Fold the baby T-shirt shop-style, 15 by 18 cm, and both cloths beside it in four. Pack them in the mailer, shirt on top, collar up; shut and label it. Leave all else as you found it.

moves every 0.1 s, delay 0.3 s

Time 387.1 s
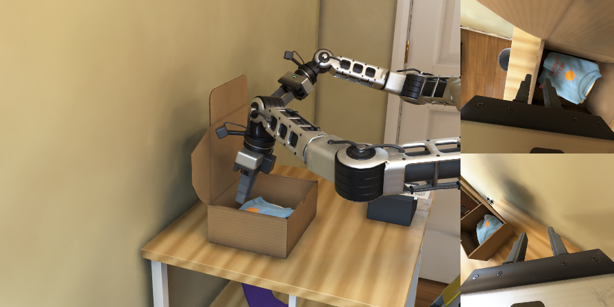C520 R527608652426557465457500590042e635594656 L505630540476597508541503591025e554588475

L506513504490499496500
L505514502491499497500
L504515501491499498500
L504517500491499499500
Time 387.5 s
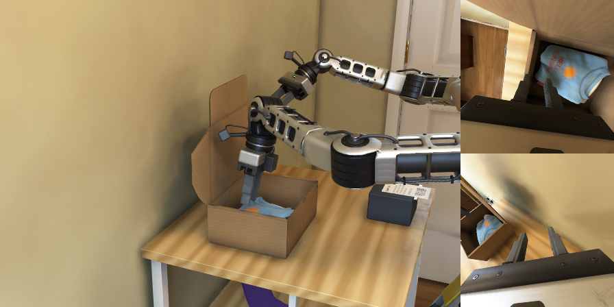C520 R527608652426557465457500590042e636594656 L508635545483598494541513590029e554587487

L503518500492499499500
L502518499493499499503
L501517499
L500518500
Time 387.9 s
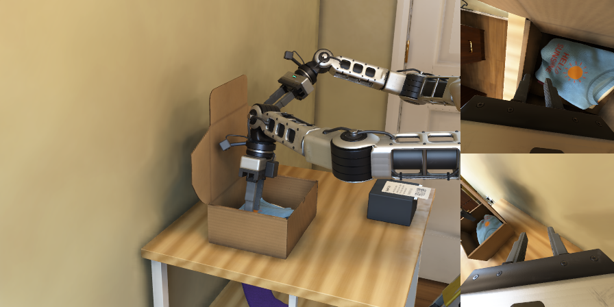C520 R527608652426557465457500590042e635594656 L510641545486597480540524588029e556589496

L500518500500500500500
L500517500
L500514500
L500510501500500500493e502501502
